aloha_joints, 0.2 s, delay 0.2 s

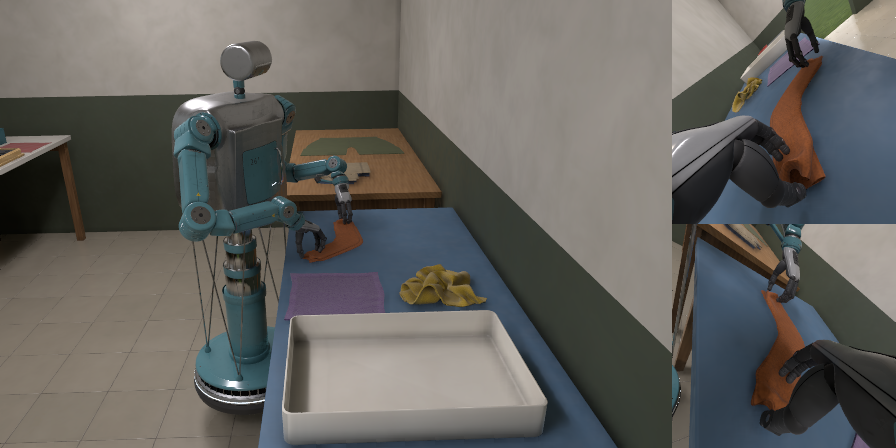R joints 37 39 -67 115 47 -51 -5, 349 -52 29, 2 5 -100, 34 94 5, 54, tips 15 12 124, 21 82 126, 4 81 125. L joints -19 14 19 127 51 -78 -48, 305 278 28, 4 -3 -100, -74 67 -5, 46, tips 15 -16 124, 21 -77 125, 5 -77 125. Torso joints 345. Base. Camera 1241 -1480 791, -45 81 -37, 88 48 -2
[-0.336, 0.246, 0.337, 2.210, 0.883, -1.367, -0.837, 0.48, 0.015, -0.016, 0.124, 0.021, -0.077, 0.125, 0.005, -0.077, 0.125, 0.643, 0.689, -1.175, 2.011, 0.814, -0.883, -0.083, 0.57, 0.015, 0.012, 0.124, 0.021, 0.082, 0.126, 0.004, 0.081, 0.125, 0.345, 0.000, 0.000, 0.000]

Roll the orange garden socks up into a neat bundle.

[-0.319, 0.337, 0.370, 2.222, 1.020, -1.440, -0.874, 0.47, 0.015, -0.016, 0.124, 0.021, -0.077, 0.125, 0.004, -0.077, 0.125, 0.674, 0.695, -1.156, 2.061, 0.836, -0.937, -0.053, 0.57, 0.015, 0.011, 0.124, 0.021, 0.082, 0.125, 0.004, 0.082, 0.125, 0.345, 0.000, 0.000, 0.000]
